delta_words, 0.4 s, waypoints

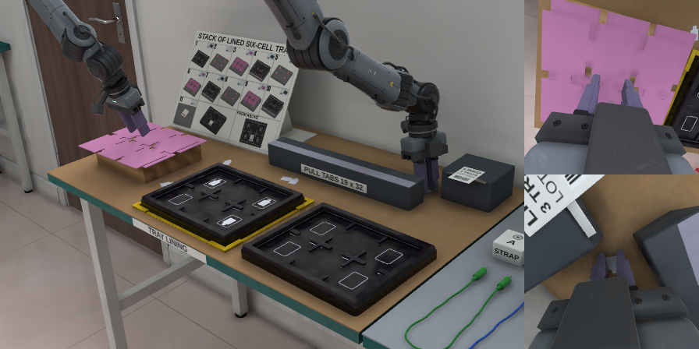R 337 717 1408, 8 98 -19, -91 0 -41, 18. L -367 626 1665, 22 94 26, 75 1 -66, 38. Base. Camera 732, -3 42 90, 100 7 0

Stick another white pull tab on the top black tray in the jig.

R left 3 down 1 away 1 tipnear 9 tipright 4 close 1 L left 1 away 1 tipaway 0 B500500500
